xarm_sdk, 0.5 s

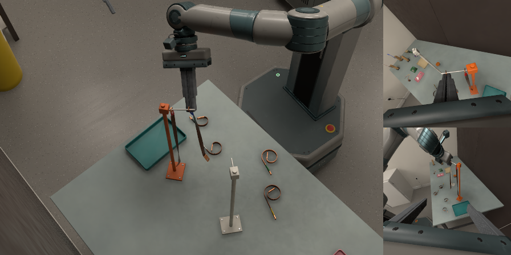R 651 -190 1304, -1 79 -61, 94 -20 -27, 128. L 708 214 1242, 35 60 -72, 67 -70 -26, 2. Camera 1094 870 2474, -25 -43 -87, -82 57 -5
right.set_servo_cartesian([651.2, -190.4, 1303.9, -156.5, -48.1, 60.3])
right.set_gripper_position(850)
left.set_servo_cartesian([707.9, 213.7, 1242.1, -160.3, -40.4, 30.9])
left.set_gripper_position(12)

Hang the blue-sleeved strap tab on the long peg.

right.set_servo_cartesian([651.8, -191.3, 1303.4, -156.5, -48.1, 60.3])
left.set_servo_cartesian([730.1, 190.1, 1232.0, -160.3, -40.5, 30.8])
left.set_gripper_position(0)
